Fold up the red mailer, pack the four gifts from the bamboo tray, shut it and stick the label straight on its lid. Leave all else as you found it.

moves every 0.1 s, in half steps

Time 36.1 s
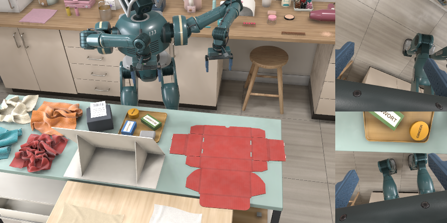C541 R463760608500600499400500495110e396719640 L553786659500600499400500495110e579729730

hold
R500496500 L500496500
R500486500e500486500 L500486500e500486500
R500472500e500470500 L500472500e500470500
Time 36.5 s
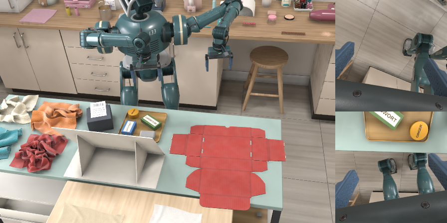C541 R463758608500600499400500495110e396718640 L553784659500600499400500495110e579728730

R500458500e500458500 L500458500e500458500
R500448500e502454501 L500448500e500456500
R500446500e503452502 L500446500e500456500
R500452500e502456501 L500452500e500458500
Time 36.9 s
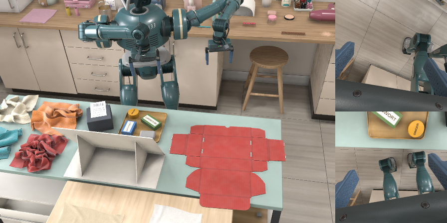C541 R463748608500600499400500495110e396709641 L553773659500600499400500495110e579719730

R500458500e500458500 L500458500e500458500
R500460500e500458500 L500460500e500456500
R500460500e498458499 L500460500e500458500
R500458500e500458500 L500458500e500458500
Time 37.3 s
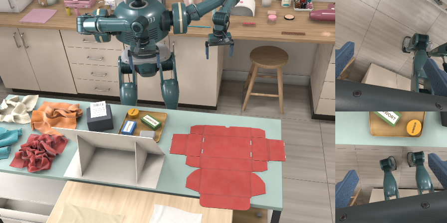C541 R463740608500600499400500495110e396700641 L553765659500600499400500495110e579710730

R500460500e500460500 L500460500e500458500
R500460500e500460500 L500460500e500458500
R500460500e500458500 L500460500e500458500
R500462500e498460499 L500462500e500460500
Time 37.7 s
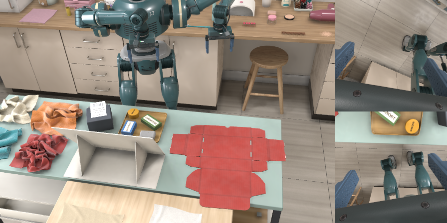C541 R463730608500600499400500495110e396691641 L553756659500600499400500495110e579701730

R500472500e497464498 L500472500e501462498
R500486500 L500486500e501476498
hold
hold
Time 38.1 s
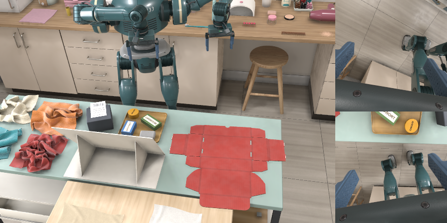C541 R463728608500600499400500495110e396686640 L553753659500600499400500495110e580696730

hold
hold
hold
B500501500
B500503499
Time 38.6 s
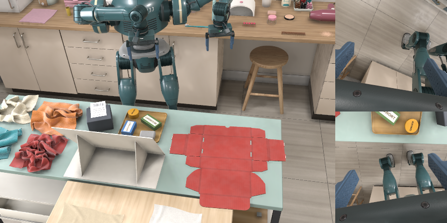C541 R463728608500600499400500495110e396686640 L553753659500600499400500495110e580696730

L500500500 B500506498
B501508498
B501511498
B501514497
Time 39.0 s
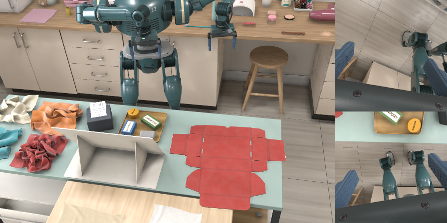C541 R466728607500600499400500496110e399686640 L557753658500600499400500495110e583696729

B501516496
B501518495
B501521494
B501523494
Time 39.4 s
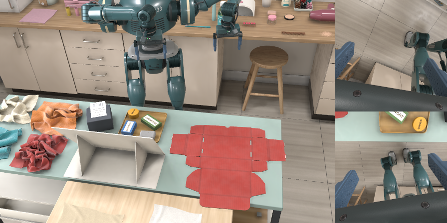C541 R472728607500600499400500497110e405686641 L564753657500600499400500497110e591696727

B502525494
B502527493
B502529492
B502531492
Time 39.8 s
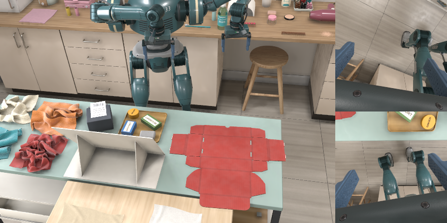C541 R482728607500600499400500499110e415686642 L574753654500600499400500499110e602696724

B502533492
B502534492
B503535491
B503537490
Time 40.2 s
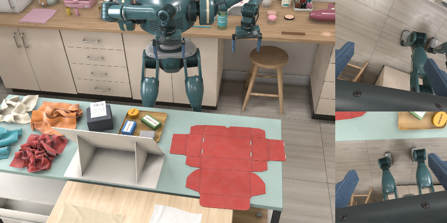C541 R493728606500600499400500502110e427686643 L587753651500600499400500502110e616696720

B503538490
B502539490
B503540490
B503540490
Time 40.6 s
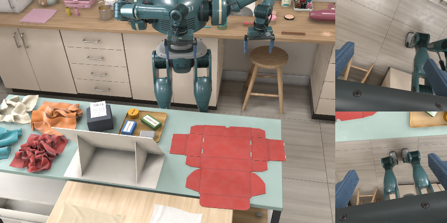C541 R505728604500600499400500505110e441686643 L600753647500600499400500504110e632696715

B503541490
B503541490
B503542489
B503541489
